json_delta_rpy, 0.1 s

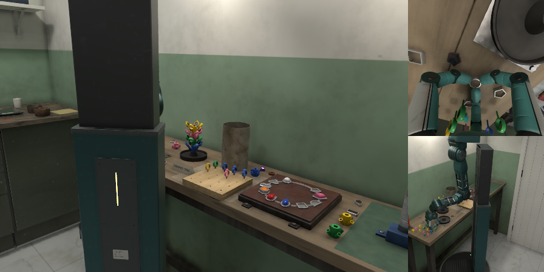R 288 71 850, 0 0 -100, -74 67 0, 20, tips 0 -19 137, 14 8 137, -17 10 137. Base. Camera -918 -278 1254, 96 5 -27, 6 -100 3

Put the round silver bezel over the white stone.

{"arm": {"grip": 0.02, "thumb": {"thumb_x": 0.0, "thumb_y": 1.1, "thumb_z": -0.5}}}
